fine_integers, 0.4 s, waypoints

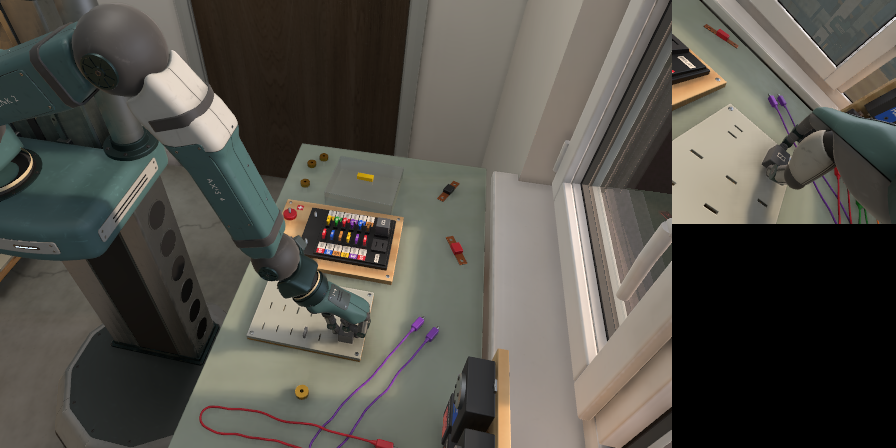R 48 574 736, 0 0 -100, 1 100 0, 13, tips 15 26 124, 16 64 125, 7 44 70. Base. Camera 510 661 1533, -66 -15 -73, -22 98 -1
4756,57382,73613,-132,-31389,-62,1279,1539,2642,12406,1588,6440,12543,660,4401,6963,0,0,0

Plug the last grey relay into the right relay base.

4752,57397,73838,-124,-31384,-59,0,1689,4591,11851,1830,4437,11838,665,4403,6493,-9,0,0
